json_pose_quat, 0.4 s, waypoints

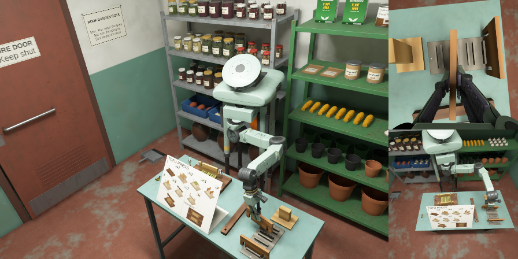R 759 333 915, 9 27 -96, 95 -32 0, 11. Base. Camera 1753 653 2105, -71 -46 -53, -49 86 -10
{"arm": {"position": [0.759, 0.333, 0.915], "rotation": [0.084, -0.803, -0.578, -0.117], "gripper": 0.011}, "base": [0.000, 0.000, 0.000]}

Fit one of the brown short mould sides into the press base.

{"arm": {"position": [0.695, 0.204, 0.976], "rotation": [0.054, -0.897, -0.427, -0.102], "gripper": 0.000}}
